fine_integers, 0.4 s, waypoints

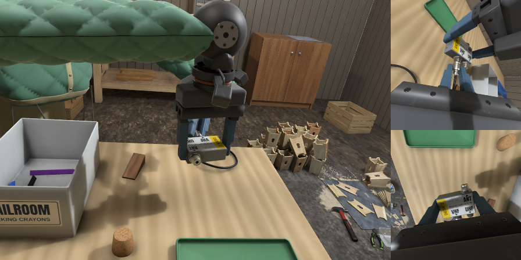R 912 -40 107, 4 -1 -100, -46 -89 -1, 75. L 857 -8 104, 47 -70 -54, -37 -71 60, 17. Camera 1194 -400 372, -58 68 -44, 72 69 10
91231,-3966,10690,30491,-7447,585,7463,85735,-791,10423,22388,-2098,7725,1725

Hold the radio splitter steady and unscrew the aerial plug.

91181,-4081,10741,30477,-7254,478,6200,85872,-560,10498,17320,1635,4006,1112
